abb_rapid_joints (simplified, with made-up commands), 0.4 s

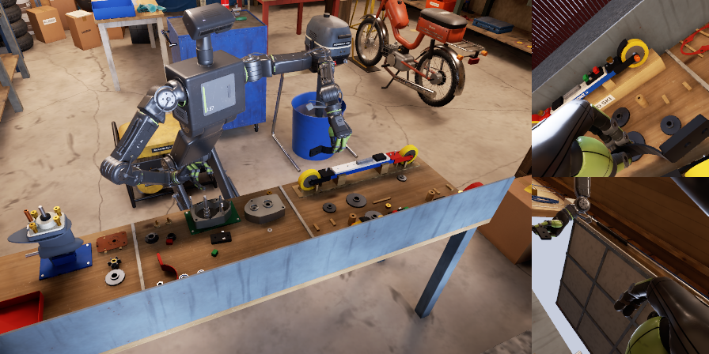R joints 19 56 -113 111 -121 -102 91, 239 -187 123, 100 3 0, -1 50 87, 57, tips 15 11 125, 24 83 126, 7 83 126, -10 40 66, -21 39 60. L joints 100 63 -102 108 72 -53 37, 519 260 224, 0 -1 -100, -97 26 -1, 0, tips 14 -42 124, 23 -53 126, 6 -54 125, -10 -43 56, -22 -41 51. Torso joints 440. Base. Camera 1255 -774 1089, -57 52 -64, 66 75 1
T_ROB_R: MoveAbsJ [19.3,56.1,-113.4,110.9,-121.0,-102.0,91.2], v10, fine, tool0;
T_ROB_R: g_MoveTo 56.8;
T_ROB_R: Set_thumb [15.1,10.9,124.5];
T_ROB_R: Set_index [23.5,82.7,125.9];
T_ROB_R: Set_middle [6.6,82.7,125.5];
T_ROB_R: Set_ring [-9.7,39.8,66.2];
T_ROB_R: Set_little [-21.4,38.7,60.0];
T_ROB_L: MoveAbsJ [99.7,63.4,-102.3,108.1,72.1,-53.2,36.9], v10, fine, tool0;
T_ROB_L: g_MoveTo 0.0;
T_ROB_L: Set_thumb [14.3,-42.1,124.5];
T_ROB_L: Set_index [23.3,-53.1,125.6];
T_ROB_L: Set_middle [5.8,-54.2,124.6];
T_ROB_L: Set_ring [-9.8,-43.5,55.6];
T_ROB_L: Set_little [-21.8,-41.4,50.6];
Set_torso [440.4];
Set_base [0.0,0.0,0.0];

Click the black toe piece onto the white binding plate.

T_ROB_R: g_MoveTo 56.4;
T_ROB_R: Set_thumb [15.2,11.0,124.5];
T_ROB_R: Set_index [23.5,82.9,125.9];
T_ROB_R: Set_middle [6.7,82.8,125.6];
T_ROB_R: Set_ring [-9.8,39.8,66.1];
T_ROB_R: Set_little [-21.2,38.7,60.0];
T_ROB_L: Set_thumb [16.7,-59.1,117.8];
T_ROB_L: Set_index [21.9,-44.8,122.6];
T_ROB_L: Set_middle [5.3,-47.0,121.0];
T_ROB_L: Set_ring [-9.9,-42.8,55.8];
T_ROB_L: Set_little [-21.4,-41.4,50.7];
Set_base [0.2,0.4,0.0];
